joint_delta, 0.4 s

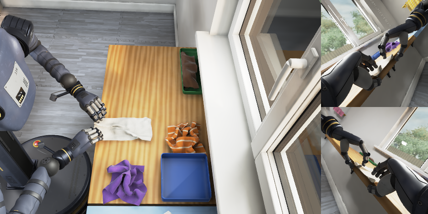R joints 30 59 -90 131 -69 -34 107, 356 -45 770, 49 52 -70, 48 51 72, 31, tips 15 23 124, 21 69 125, 4 70 125, -12 70 122, -28 72 109. L joints -20 39 -31 132 15 -9 5, 354 46 769, 51 -51 -69, -49 49 -72, 30, tips 15 -23 124, 21 -68 125, 4 -67 125, -13 -69 121, -27 -73 110. Torso joints 590. Base. Camera 577 -668 1846, 4 59 -80, 100 0 5

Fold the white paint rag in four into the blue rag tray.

R500500500500500500500486t500507500i500491500m500492500r500490500l500492500 L500500500500500500500488t500495500i500508500m500508500r500508500l500506500 B500500500
